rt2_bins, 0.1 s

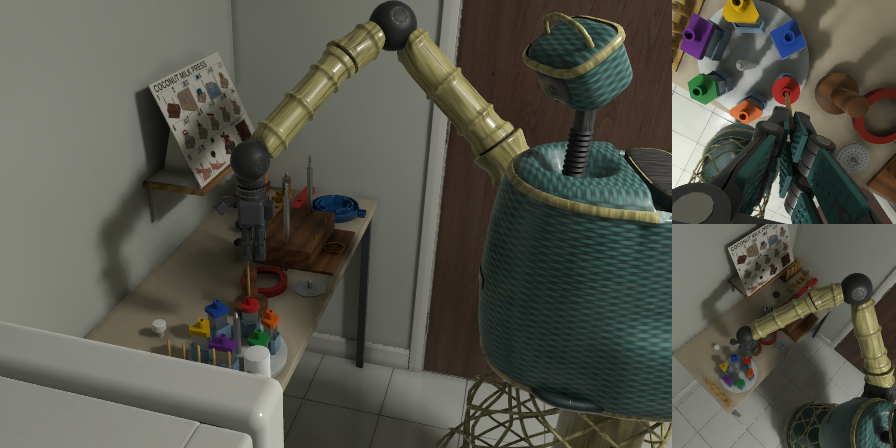R 721 -52 248, 0 0 -100, 8 -100 0, 5. Camera 426 1236 1005, 7 -88 -46, -100 -9 2

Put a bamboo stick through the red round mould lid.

0 128 128 118 128 128 128 255
